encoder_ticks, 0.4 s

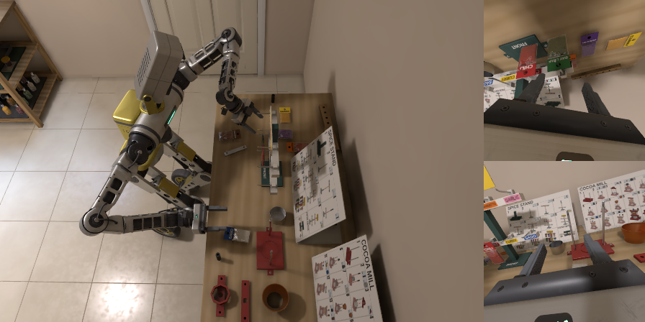R joints 46 95 -83 128 -72 -37 -33, 448 -319 149, 96 29 0, 29 -96 0, 72. L joints 123 39 -112 128 70 -79 77, 450 142 195, 63 10 -77, 14 96 24, 72. Torso joints 281. Base. Camera 720 -801 1402, -19 51 -84, 95 30 -4
2575,3129,1108,3506,1228,1631,1670,72,3450,2495,775,3504,2842,1153,2929,72,281,0,0,2048

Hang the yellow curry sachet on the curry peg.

2576,3130,1108,3507,1230,1631,1669,72,3451,2676,738,3453,2931,1246,2524,72,281,0,0,2048
